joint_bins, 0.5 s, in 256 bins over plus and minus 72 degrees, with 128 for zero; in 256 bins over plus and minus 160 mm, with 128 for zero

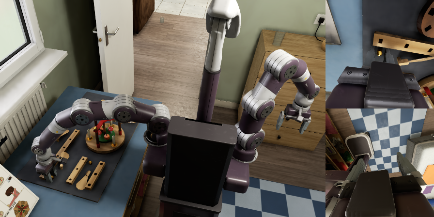R joints 52 0 6 128 1 46 -53, 224 -378 305, 0 0 -100, 0 -100 0, 94. L joints 109 64 16 58 0 42 -23, -113 692 22, 0 -1 -100, 100 -6 0, 28. Torso joints 666. Base. Camera -796 49 1166, 75 13 -65, 21 -98 5

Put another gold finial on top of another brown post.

128 128 128 128 128 128 128 255 128 128 128 128 129 127 127 1 128 128 128 128
